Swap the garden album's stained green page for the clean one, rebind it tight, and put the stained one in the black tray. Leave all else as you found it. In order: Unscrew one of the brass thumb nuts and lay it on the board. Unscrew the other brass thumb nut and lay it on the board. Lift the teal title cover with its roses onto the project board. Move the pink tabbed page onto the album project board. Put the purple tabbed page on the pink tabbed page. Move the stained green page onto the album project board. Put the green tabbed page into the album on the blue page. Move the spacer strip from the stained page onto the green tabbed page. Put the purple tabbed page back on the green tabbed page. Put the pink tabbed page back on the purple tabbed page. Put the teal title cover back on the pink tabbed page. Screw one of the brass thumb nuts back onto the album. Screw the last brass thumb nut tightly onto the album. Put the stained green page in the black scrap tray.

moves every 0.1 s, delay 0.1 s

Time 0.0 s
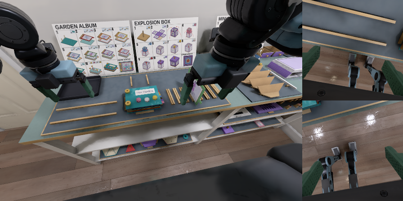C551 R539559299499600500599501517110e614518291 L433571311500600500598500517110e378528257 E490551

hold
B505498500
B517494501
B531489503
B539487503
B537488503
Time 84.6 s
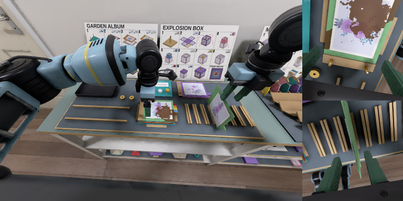C551 R573573311500600500600500494041e630527260 L499591319500600500495500400107e424543301 E503551

L500519500
L500520500
L500516499
L500510500
L500505500
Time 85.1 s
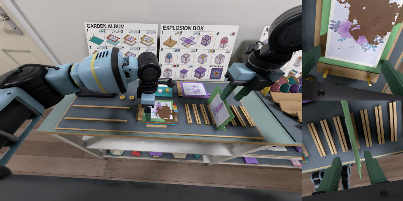C551 R573573311500600500600500494041e630527260 L499600319500600500495500400107e424548300 E503551

hold
hold
L500500500500500500474
hold
hold
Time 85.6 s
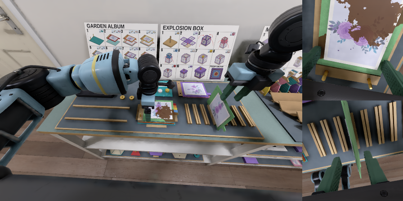C551 R573573311500600500600500494041e630527260 L499601319500600500495500400099e424549300 E503551

hold
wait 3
L500497500
L500494500
L500489500
L500486500
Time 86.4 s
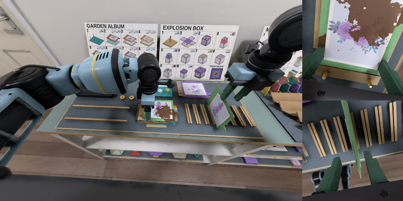C551 R573573311500600500600500494041e630527260 L499600319500600500495500400095e424548300 E503551

L500481500
L499479500
L490484499
L479491499e481493497
L466497499e468496493
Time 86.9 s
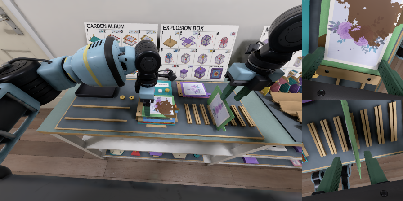C551 R573573311500600500600500494041e630527260 L497590318500600500495500400095e422544301 E503551

L456500498e460500489
L452500497e456501485
L452500497e457501482
L453500498e459500480
L453500498
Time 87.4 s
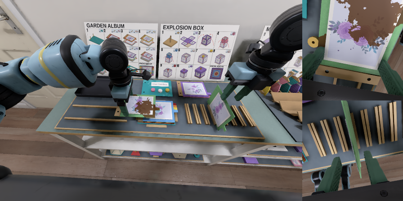C551 R573572311500600500600500494041e630527260 L475589317500600500495501400095e401543294 E503551

L452501498
L454505497
L462516498
L473526499
L487526499
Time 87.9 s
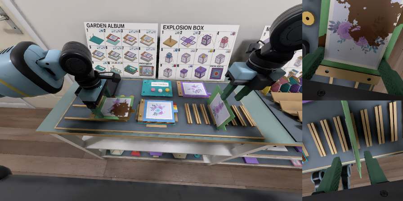C551 R573572311500600500600500494041e630527260 L452591316500600500495501400095e381545280 E503551

L496519499
L500512500e501502500
L500508500
L501506500
L500505500
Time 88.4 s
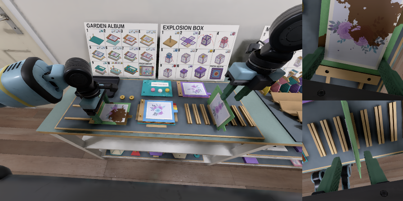C551 R573572311500600500600500494041e630527260 L446602316500600500495500400095e379548278 E503551

hold
hold
hold
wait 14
L500500500500500500512
hold
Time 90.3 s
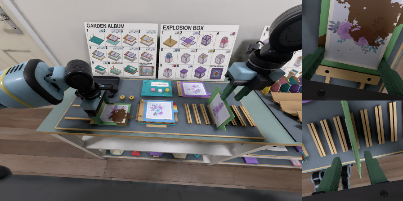C551 R573572311500600500600500494041e630527260 L446604316500600500495500400095e379549278 E503551

hold
R501503500
R502508499
R502513498
R502517499
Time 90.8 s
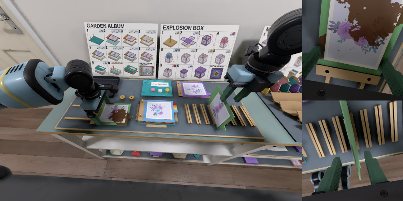C551 R574574311500600500600500494041e630528260 L446604316500600500495500400107e379549278 E503551

R501519500
R501518499
R500516500
R500512500
R500508500
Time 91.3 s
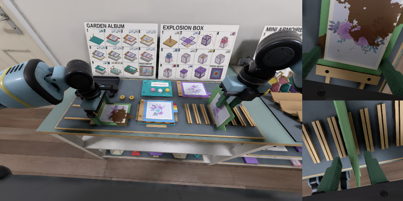C551 R574584310500600500600500494041e631532259 L446604316500600500495500400107e379549278 E503551

hold
hold
R500499500500500500460
hold
hold
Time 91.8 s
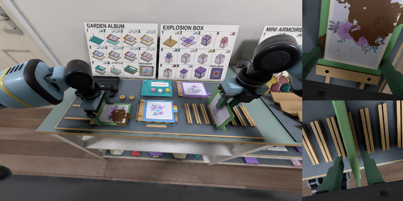C551 R574585310500600500600500494027e631533259 L446604316500600500495500400107e379549278 E503551

hold
hold
hold
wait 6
R499494500 L500491500
R499488500e500493500 L500482500
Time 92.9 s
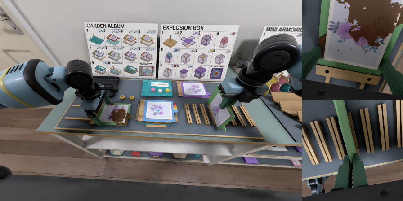C551 R574585310500600500600500494004e631533259 L446604316500600500495500400107e379549278 E503551

R500481500e499489499 L500474500e500494501
R498477500500500502500 L500469500e502486503
R490482501500500509500 L501467500
R479489502501500518500 L502466501500501500500
R467496502501500529500 L512467502500507500500
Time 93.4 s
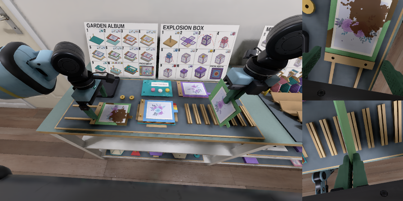C551 R573576310497600500600503494004e631529259 L446591316500600500495500400107e379543278 E503551

R457497503502500537500 L524467504500515500500
R454497503502500541500 L539467507500524500500
R454496503502499542500e509525486 L550467508499531500500e543474529
R456496503502500543500e506527489 L555471508499534500500e548470525
R457496503502500543500e501535494 L555477508500534500500e549478523
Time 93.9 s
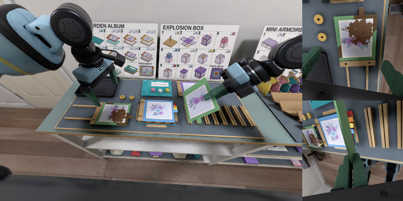C551 R550573312434575503575566496004e636540253 L463571319500600500461500408107e393533289 E503551

R460497504502501541500e496541499 L552488507501532500500e548490519
R463498504502501538500e498524500 L550496508501531499500e547496516
R470500503502501532500e486552501 L551500508500532499500e548499513
R478503504501501525500e480567498 L554500508500533500500e552499510
R486506502500501518500e483556495 L555500508501534500500e554499507
